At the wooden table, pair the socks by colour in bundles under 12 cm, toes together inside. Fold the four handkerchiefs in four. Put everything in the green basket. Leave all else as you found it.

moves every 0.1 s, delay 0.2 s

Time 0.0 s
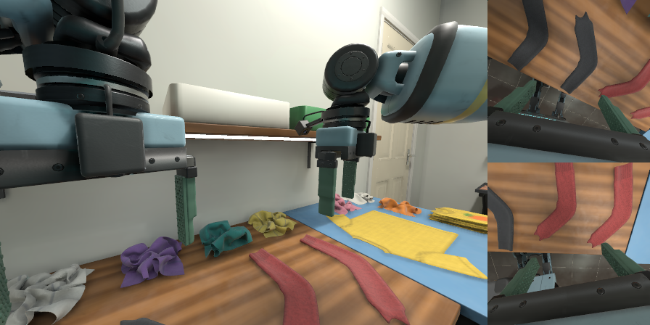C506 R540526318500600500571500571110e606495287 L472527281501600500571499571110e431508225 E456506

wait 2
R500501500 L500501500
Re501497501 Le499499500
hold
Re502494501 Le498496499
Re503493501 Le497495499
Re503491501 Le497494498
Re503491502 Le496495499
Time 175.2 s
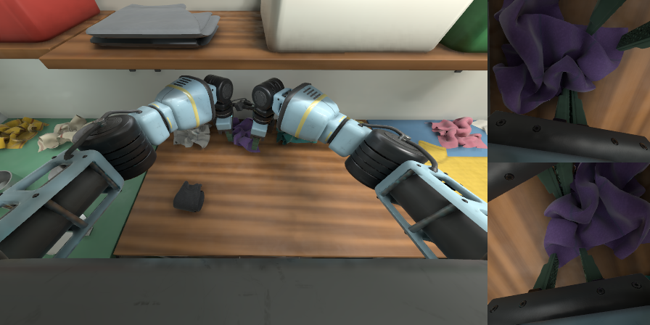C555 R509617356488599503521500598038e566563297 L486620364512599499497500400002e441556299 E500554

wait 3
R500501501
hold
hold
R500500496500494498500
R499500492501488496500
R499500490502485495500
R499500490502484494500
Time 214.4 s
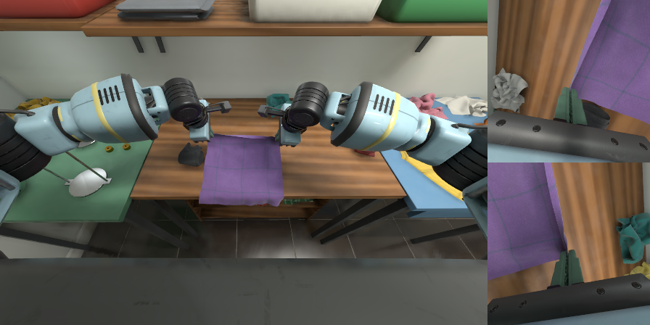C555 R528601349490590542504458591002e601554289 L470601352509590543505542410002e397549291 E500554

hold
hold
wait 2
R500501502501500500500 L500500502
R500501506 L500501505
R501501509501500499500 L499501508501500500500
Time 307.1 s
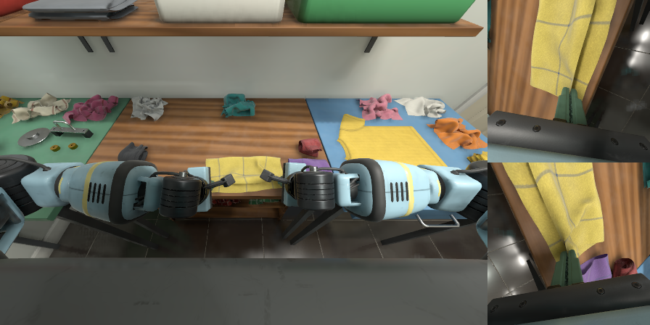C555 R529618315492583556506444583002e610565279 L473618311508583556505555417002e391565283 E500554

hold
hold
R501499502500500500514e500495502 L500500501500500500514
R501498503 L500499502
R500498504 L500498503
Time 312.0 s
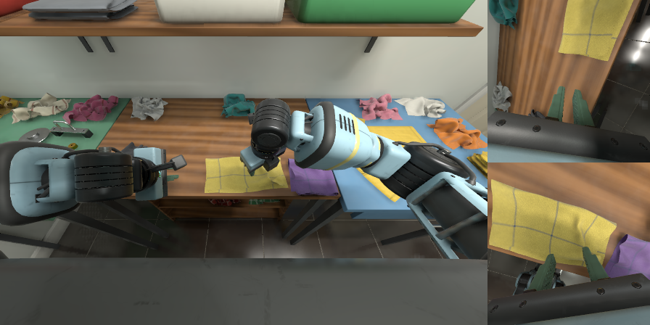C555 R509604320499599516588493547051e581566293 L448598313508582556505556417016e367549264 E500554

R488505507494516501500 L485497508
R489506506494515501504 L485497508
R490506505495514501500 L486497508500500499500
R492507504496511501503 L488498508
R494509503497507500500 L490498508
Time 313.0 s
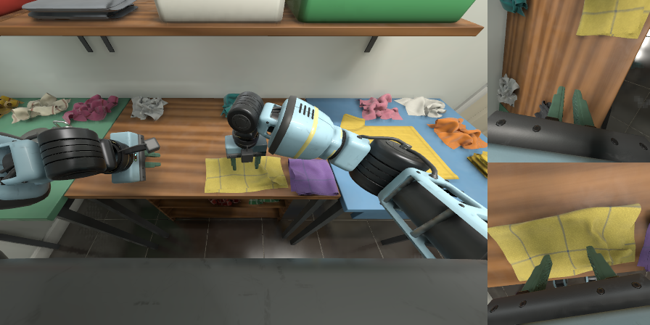C555 R500613324500600500600500509062e570569294 L434596321509582556506556417016e361546255 E500554

R500507500 L499500501
hold
hold
R500500500
R500502500
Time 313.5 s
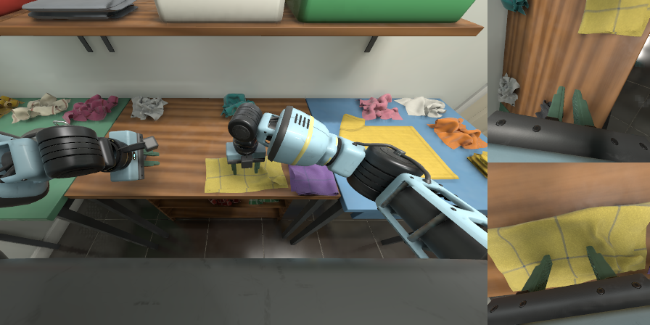C555 R500618325500600500600500508062e570571293 L434596322509582556506556417016e361546254 E500554

R500503500
R500504500
R500504500
R500504500
R500503500
R500504500
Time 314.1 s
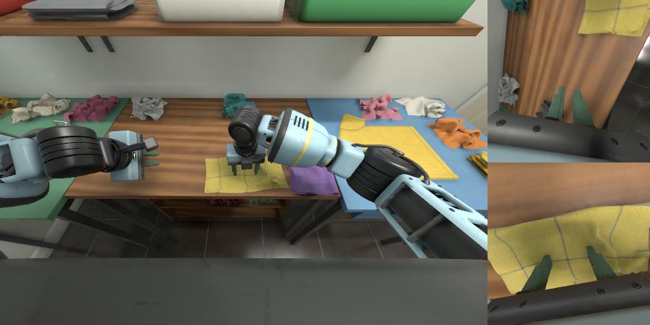C555 R500620325500600500600500508062e570572293 L434596322509582556506556417016e361546254 E500554

hold
hold
R500504500500500500495
hold
R500503500500500500497
hold
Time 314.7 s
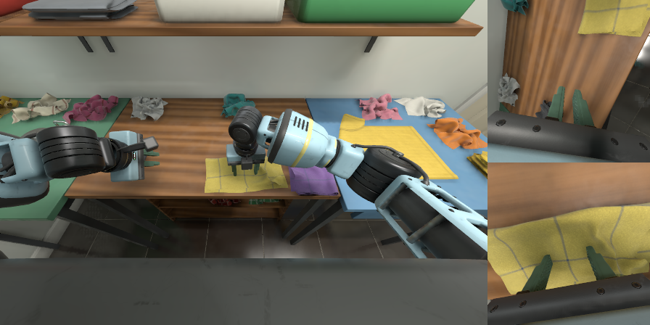C555 R500620325499600500600500508057e570572293 L434596322509582556506556417016e361546254 E500554

R500504500500500500497
hold
R500503499500500500494
hold
R500504500
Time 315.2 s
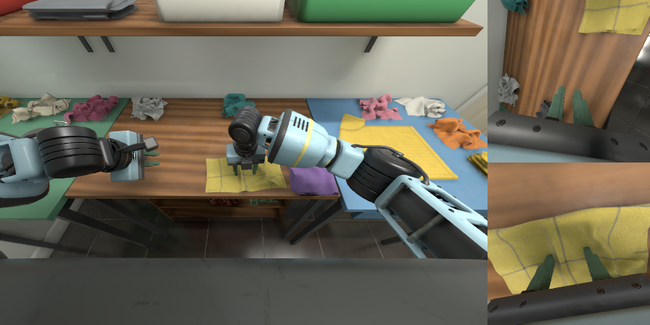C555 R499620325500600500600500509046e570572293 L434596322509582556506556417016e361546255 E500554

hold
R500504500499500500494
hold
R500503499500500500494
hold
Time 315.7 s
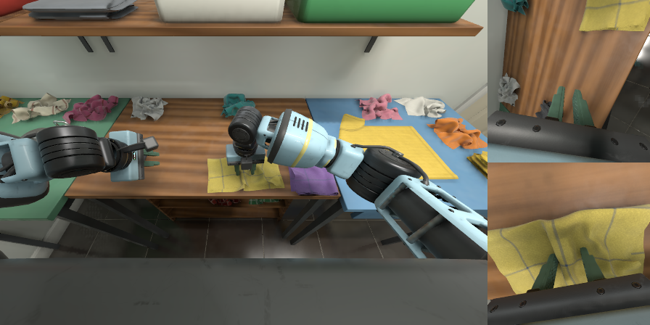C555 R499620325500600500600500509040e569572293 L434596322509582556506556417016e361546255 E500554

hold
R500504500
R500504500500500500494
hold
R500504499499500500495
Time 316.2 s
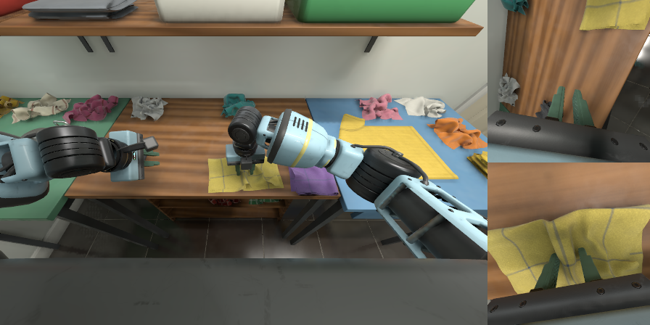C555 R499620325499600501600500509029e569572293 L434596322509582556506556417016e361546255 E500554

hold
R500503499500500500494
hold
R500504500
hold
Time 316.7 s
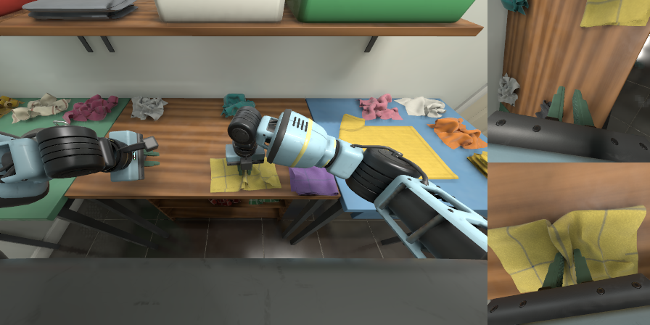C555 R499620325499600501600501509019e569572293 L434596322509582556506556417016e361546254 E500554

R500504499499500500494
hold
hold
hold
R500504500500500499493
R500503500500500499493
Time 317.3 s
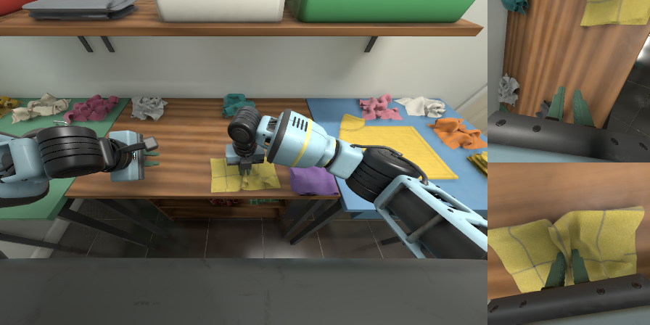C555 R499620325499600500600501509014e569572293 L434596322509582556506556417016e361546254 E500554

hold
R500504499
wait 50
R501499500
R502493500
R502485500500501501495
R502480500
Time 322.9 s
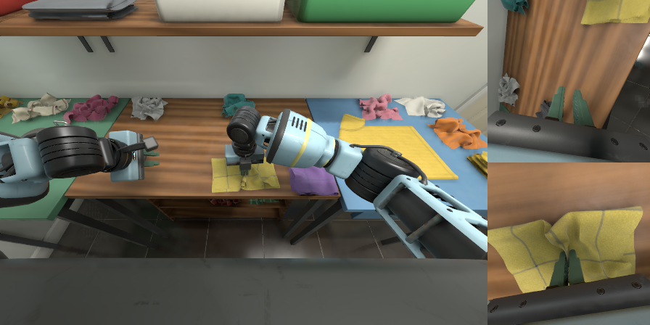C555 R499619325500600500600500509004e569571293 L434596322509582556506556417016e361546254 E500554

R501477500
R500475500
R500473500e500480507
R499473500499501500500e501474508
R498473500e500474507
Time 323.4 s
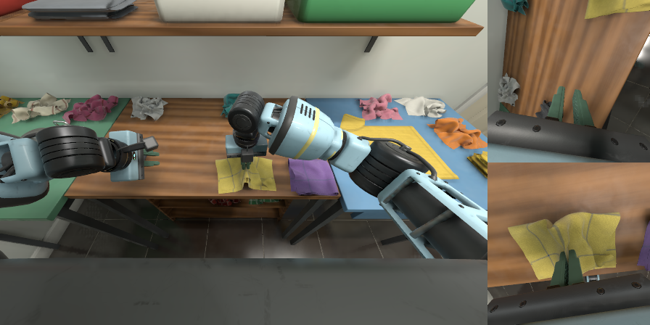C555 R500607325499600500600501508003e570565296 L434596322509582556506556417016e361546254 E500554

R497473499500502500500e499473507
R496475499500502500500e497476506
R495478499500502500500e497479504
R491482499500502500500e492479504
R488486499500502500500e489484503
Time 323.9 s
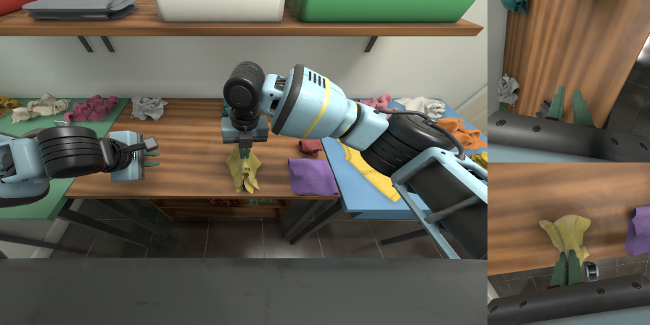C555 R498593324500600500600500505003e570551299 L434596322509582556506556417016e361546254 E500554

R483489499500502500500e484490502
R479490499500502500500
R477492499500502500500
R477495499500502500500
R481498499
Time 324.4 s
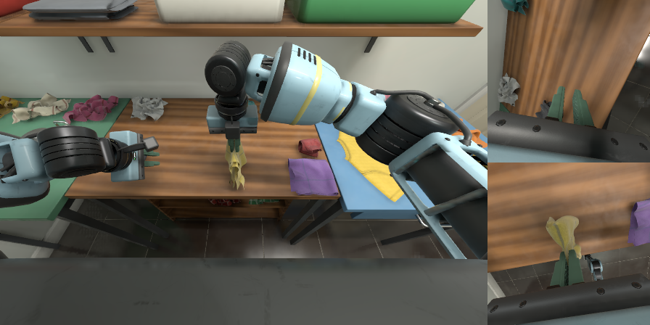C555 R489586324500600500600500501003e560545300 L434596322509582556506556417016e361546254 E500554

R487499499500501500500
R494499500
R498500500
hold
hold
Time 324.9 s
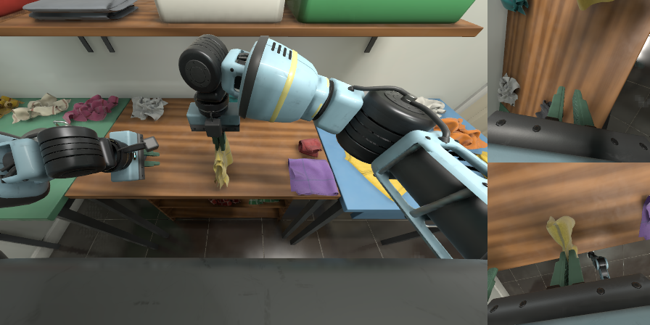C555 R482585323500600500600500499003e554545300 L434596322509582556506556417016e361546254 E500554

hold
hold
hold
hold
hold
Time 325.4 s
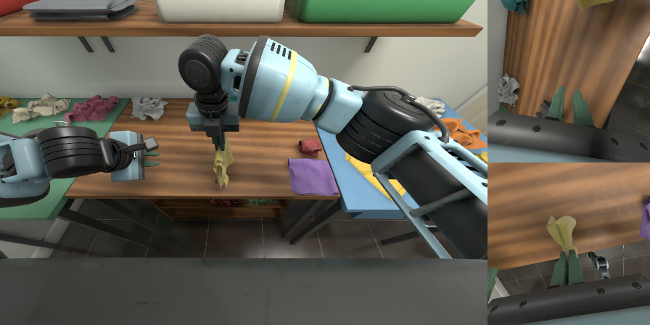C555 R482585323500600500600500499003e554545300 L434596322509582556506556417016e361546254 E500554

hold
hold
hold
hold
hold
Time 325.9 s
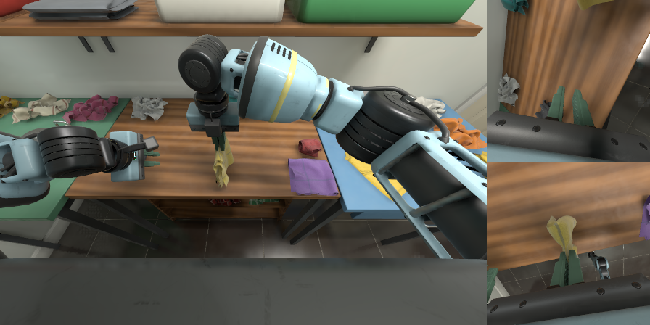C555 R482585323500600500600500499003e554545300 L434596322509582556506556417016e361546254 E500554

hold
hold
hold
hold
R501500500500500504500
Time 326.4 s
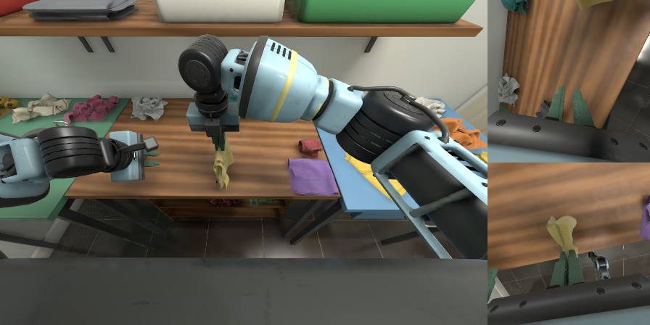C555 R482585323500600500600500499003e554545300 L434596322509582556506556417016e361546254 E500554

R502501499500500507500
R504504499500500510500
R506505500501500512500
R509507500500500512500
R511508500500500512500
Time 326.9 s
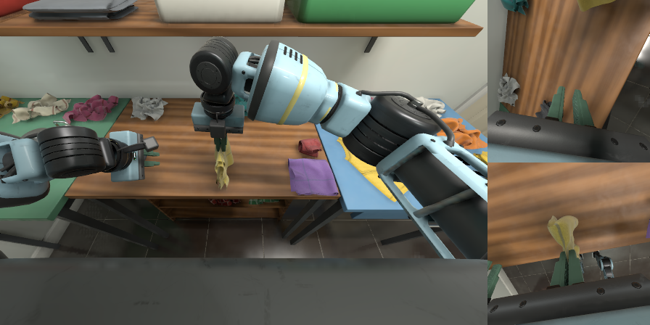C555 R483586323488599500599512499003e563550300 L434596322509582556506556417016e361546254 E500554

R514510500500500510500
R516512500500500509500e531514493
R518514499500500508500
R519515499499500507500
R519514500499500507500
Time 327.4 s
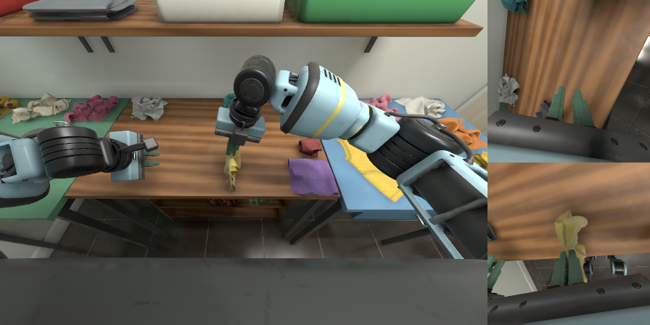C555 R491591323469595501595531499003e580558296 L434596322509582556506556417016e361546254 E500554

R518515500500500507500
R517515500500500507500
R516515500500500507500
R516515500500500506500
R517516500500500506500
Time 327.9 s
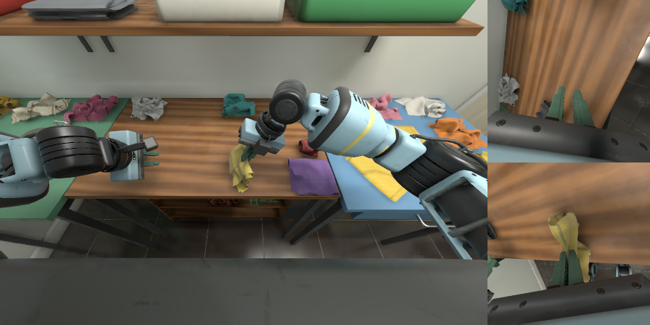C555 R500599323457590500590543499003e593567289 L434596322509582556506556417016e361546254 E500554

R517515500500500506500
R517514500500500506500
R518513500500500506500
R519512500500500506500
R520511500500500505500
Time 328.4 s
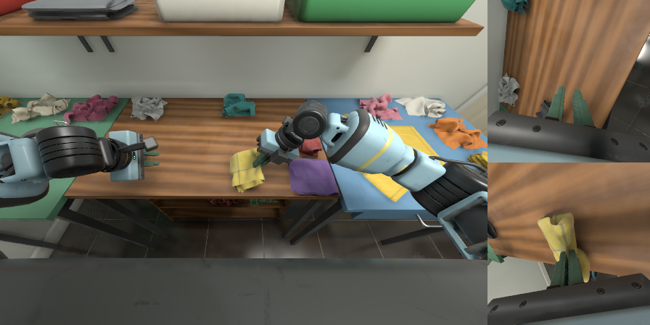C555 R510608323446584500584554499003e604573280 L434596322509582556506556417016e361546254 E500554

R521511500500500505500
R521510499500500505500
R521509500500500504500
R518507500500500504500e513498488
R516507500500500504500
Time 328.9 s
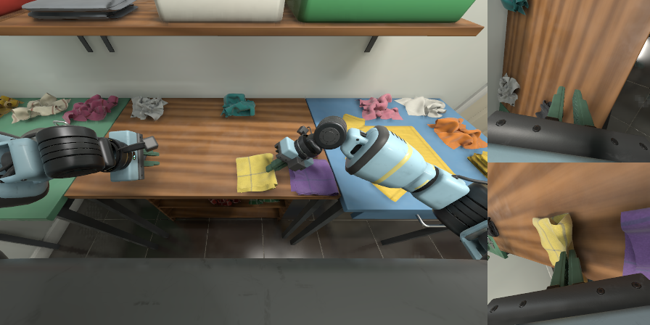C555 R521613323438579501579562500003e613576271 L434596322509582556506556417016e361546254 E500554

R511507500500500503500
R505506500500500503500
R502503500500500502500
hold
hold
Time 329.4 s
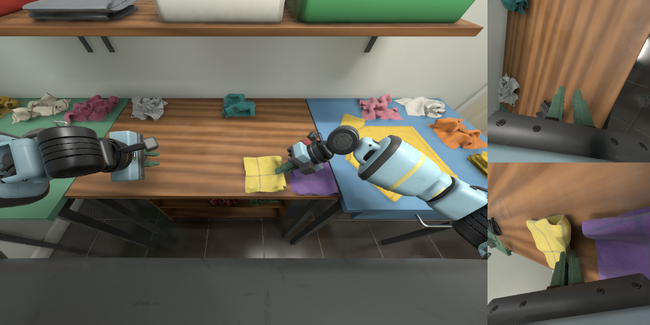C555 R527617323433575501575567500003e617576266 L434596322509582556506556417016e361546254 E500554

hold
R498499500500500501513
R497498500
R497498500500500500500
R497497500
R498498500
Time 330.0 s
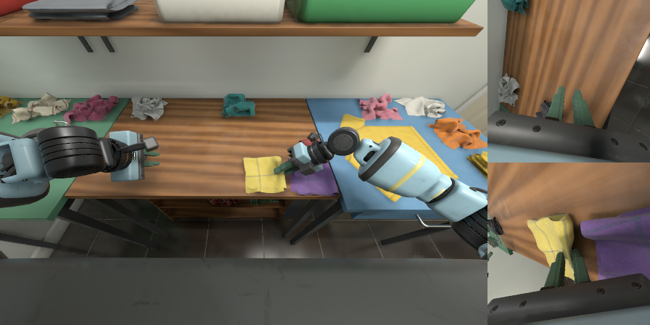C555 R527617323433574501574567500016e616576267 L434596322509582556506556417016e361546254 E500554

hold
hold
R506498500
R512495500
R516491500
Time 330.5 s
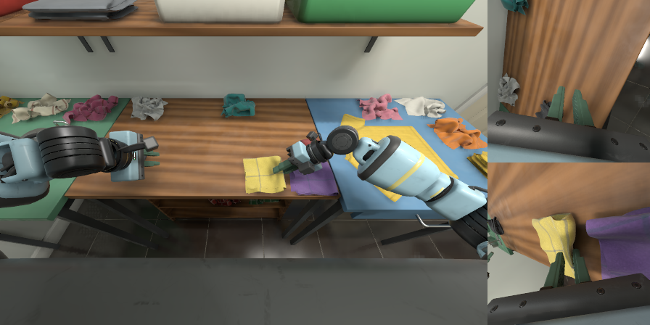C555 R526616323433574500574567500016e617576267 L434596322509582556506556417016e361546254 E500554

R517486499
R514477500
R510472501
R506473502
R503477502
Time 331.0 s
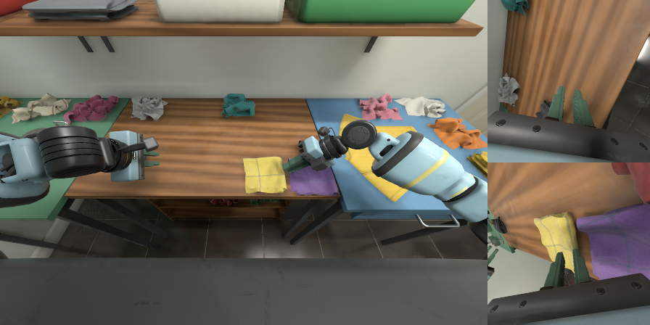C555 R534607323433574501574567500016e622571264 L434596322509582556506556417016e361546254 E500554

R501483503
R500487503
hold
R500498500
hold
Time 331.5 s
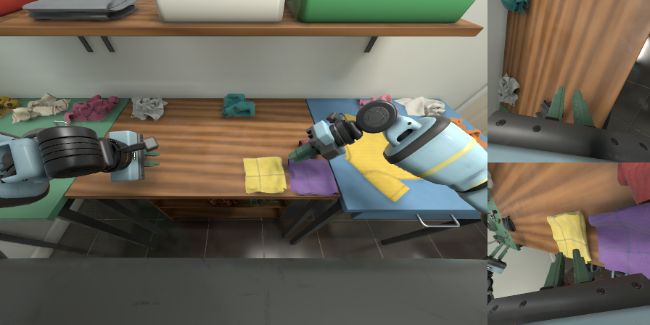C555 R535597324433574501574567500016e622568266 L434596322509582556506556417016e361546254 E500554

hold
R499501502502499499500 L503500502500500501500
R499501503506498497500 L507500505500500501497
R498501504509496495500 L511501507500501501500
R497501505511495493497 L513501509
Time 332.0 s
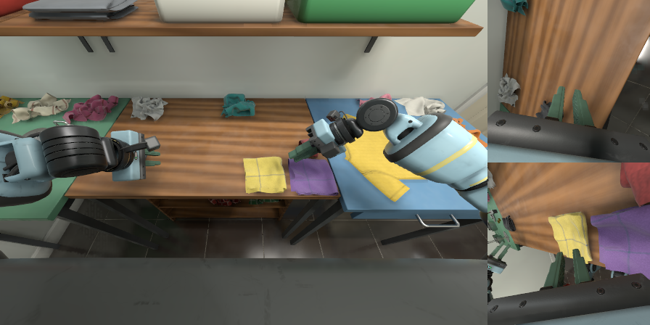C555 R535597324434575503576565504016e622568266 L435596323508583556505556417012e362546257 E500554

R496501505512494492500 L515501510500501501500
R497500506512494492496 L516501510500501502500
R497501506512493492500 L516501510500502502500
R497501506513493492500e497494506 L516502511500502501497
R496501506512493492500 L515502510501501501500
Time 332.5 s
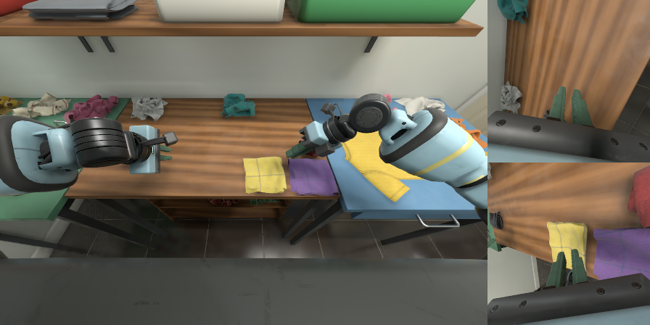C555 R533598327445582513582551526011e620567269 L444597328508583556501556417013e368548266 E500554

R496500506511492492500 L514502509501501502500e513499516
R496501507511492492500 L515503509
R497501507511492492497 L515502510500501501500
R497500506511492492500 L514502509500501501500
R496500506510492492500 L514502509500501501500
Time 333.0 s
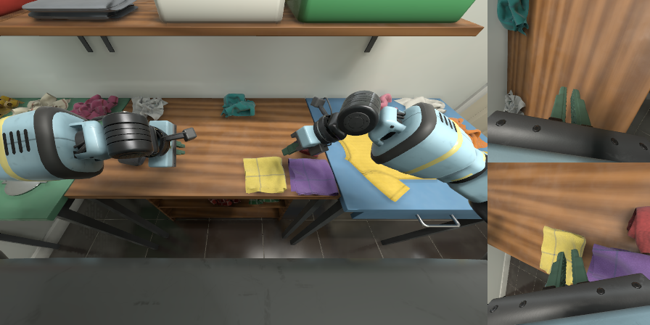C555 R531598331455586525583530547007e617565273 L452598333507583556498556417009e376548275 E500554

R496501507509492492500 L513503508500501501503
R496501507509491491500 L513503508500501501503
R496501507509491491500 L513503508500501501496
R496501506509492492503 L512503508500500501494
R496501507508492492503 L512503508500500500500
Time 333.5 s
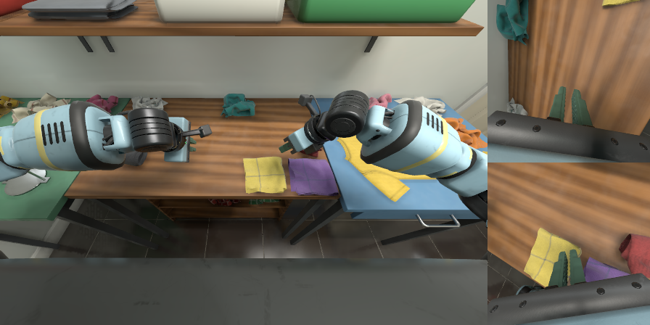C555 R529599335464587534577506564006e614564277 L459599338506583556496556417010e383550281 E500554

R496501507508491491491 L512503508500501500495
R496501507507491491500 L512503507
R496501506507492491500 L511503507
R496500506507492491500 L511503507
R496501507506491491500 L511503506
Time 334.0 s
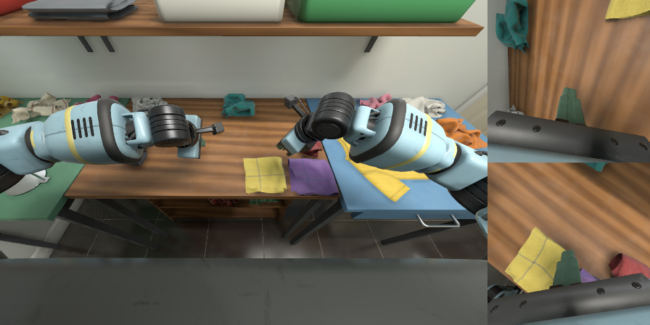C555 R527599339473587542564484575000e610562280 L466601342506583555495556417000e389551286 E500554

R496502507506491490500 L511504506
R496503507506491490500 L510505506
R496504507505491491500 L509505506e511499506
R496505507505491491500 L509504506
R496506508505490490500 L509504506
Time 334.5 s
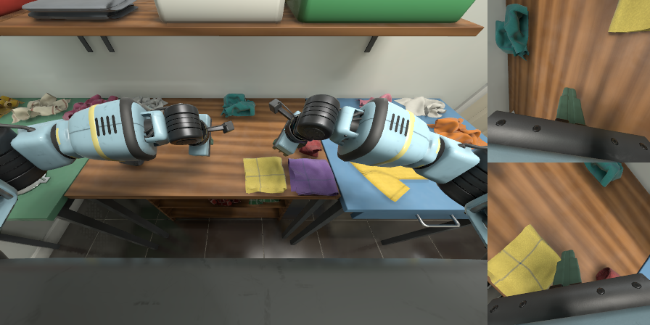C555 R525601342481586547546465582000e605561284 L472603346506583555495556417000e395552289 E500554

R496507507505490489500 L509506505
R496507507505490489500e491494507 L509506505
R496508508504490490500 L509505505
R496509508504490490500 L509505505
R496509507504490489500 L507506505
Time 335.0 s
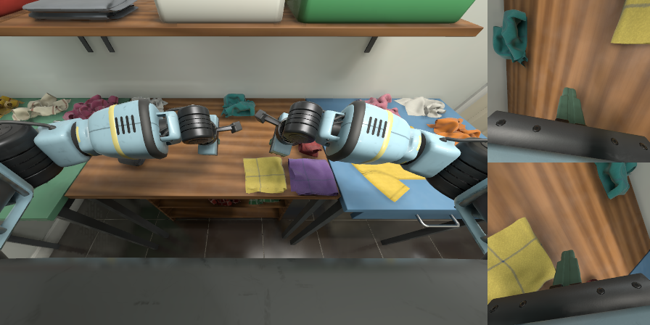C555 R523605347488585552522451584000e600559288 L477606349506583555495556417000e401554292 E500554

R496508507503490490500 L506505504
R496507507503492491500 L505504503
R497505505502494493500 L504504502
R499503503501496495500 L503503501
R500502501501498498500
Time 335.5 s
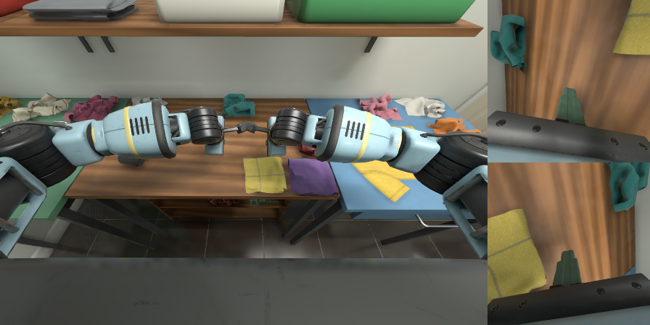C555 R520609350494583555498444583000e595558291 L480609351506583555495556417000e404555293 E500554

hold
R500500500 L500500500
hold
B501500500
B508502500
B522506500
L500502503500500500500 B536510500
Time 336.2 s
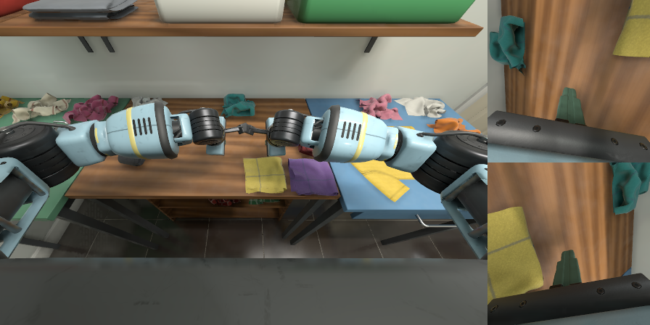C555 R520609351494583556496444582000e594558292 L480609351506583556495556417000e404556294 E500554

B547513500
B554515499
B555516499
B550515500
B542512500
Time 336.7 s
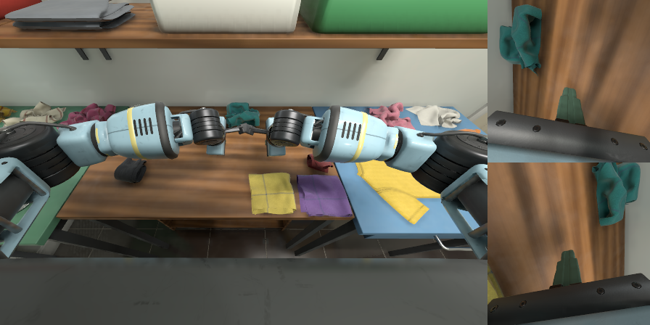C555 R520609351494583556496444583000e594558293 L480609351506583556495556417000e404556296 E500554

L500499498 B530508500
B515504500
hold
hold
hold
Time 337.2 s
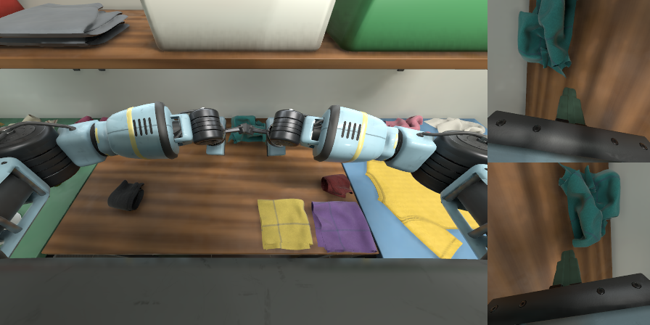C555 R520610350495583556496444583000e595558290 L480610350506583555495556417000e405555292 E500554

hold
hold
hold
hold
R497502502500500501500 L501501504499500500500
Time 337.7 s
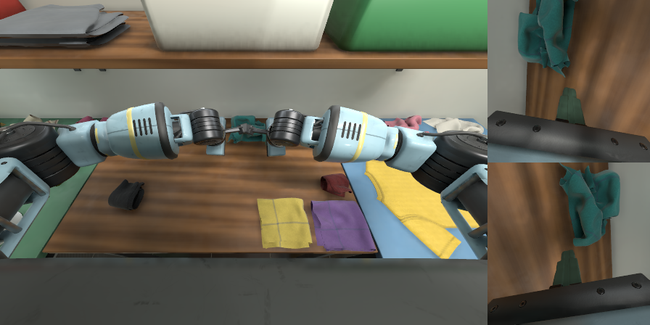C555 R520609351494583556496444583000e594558291 L480609351506583556495556417000e405556293 E500554

R493505504500499502500 L502502509
R490508507500498502500 L503503513498500499500
R489509509500498502500 L503504515497500499500
R488509511500499503500 L504505516497501499500
R489509513501499503500 L505505516497501499500
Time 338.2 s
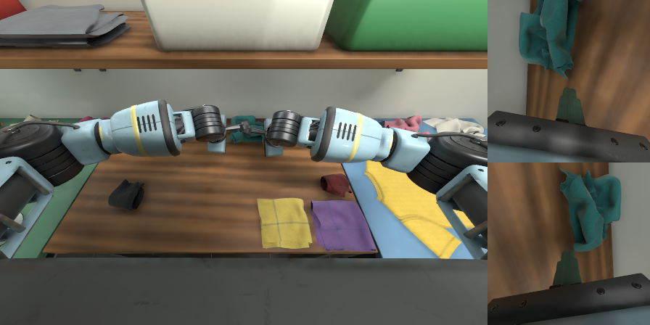C555 R517612353491583556496444583000e591560292 L481610355506584554495554416000e408556294 E500554

R491508514501499502500 L505506514
R493506514500499501500 L505507513
R495505516 L504508511
R496505516 L504508509500500500500
R497504516 L504509507
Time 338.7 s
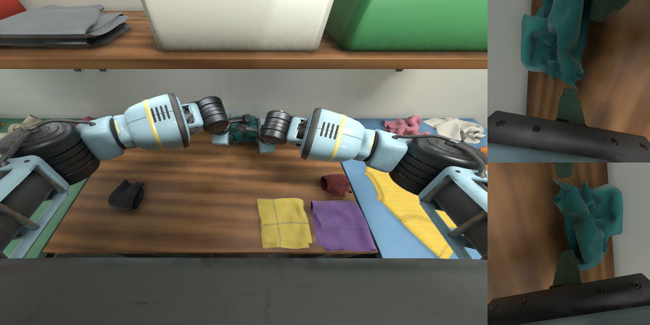C555 R512616361487582556497443582000e585563293 L484614363508586550495551414000e414558296 E500554

R498503515 L504508505
R499502512 L503507503
R499501508 L502505502
hold
hold
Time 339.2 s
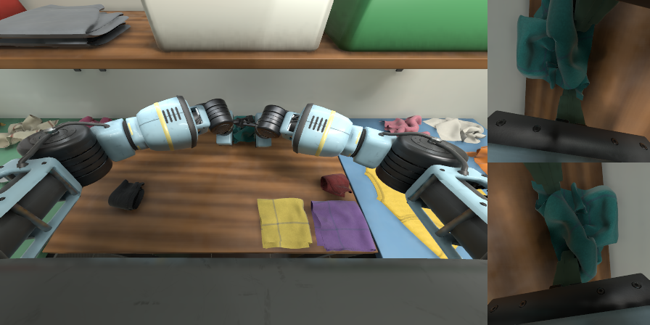C555 R511618368487582556497443582000e580563294 L486618366508586550495551414000e418560296 E500554

hold
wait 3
R500500499
hold
hold
hold
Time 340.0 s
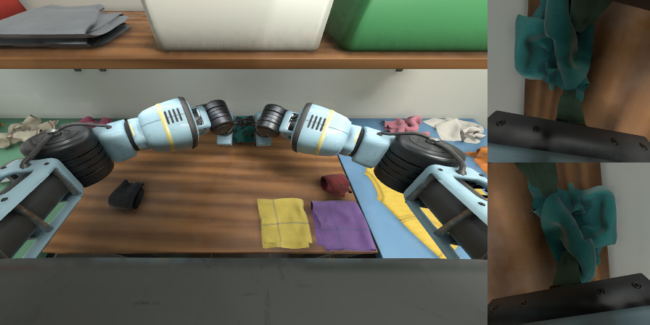C555 R511618369487582556497443582000e580563294 L486618366508586550495551414000e418560296 E500554

hold
R500501500 L500501500
L500502500
R500501500
R500501500 L500501500
R500502500 L500501500
L500502500
R500501500 L500502500
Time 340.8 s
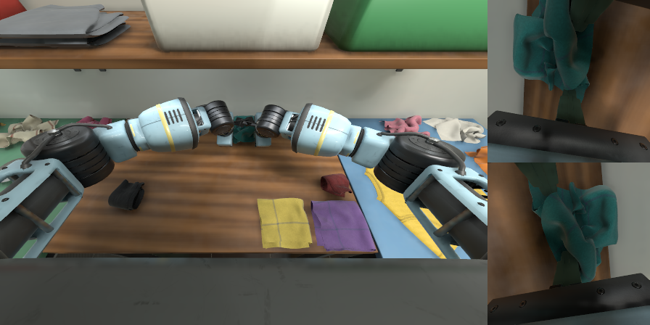C555 R511619369487582556497443582000e580564294 L486619366508586550495551414000e418560296 E500554

R500501500
L500501500
R500501499 L498502499
R499502498 L495502498
R497502495 L491502496
R495501491 L486502493
